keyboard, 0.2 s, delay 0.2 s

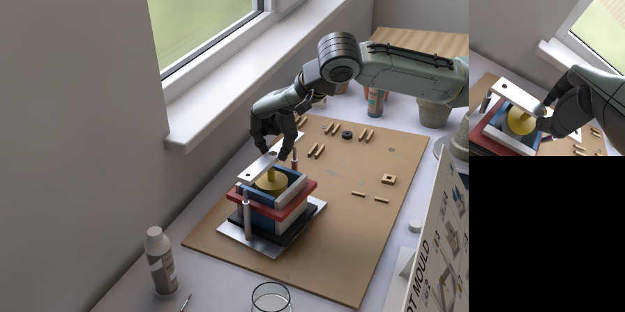R 43 542 843, -3 100 3, -79 -4 61, 14, tips 19 34 149, 21 79 150, 8 54 76, -13 52 67. Camera 1478, -4 55 84, 100 7 0

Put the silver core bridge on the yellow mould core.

> a1 f2 s2 x14
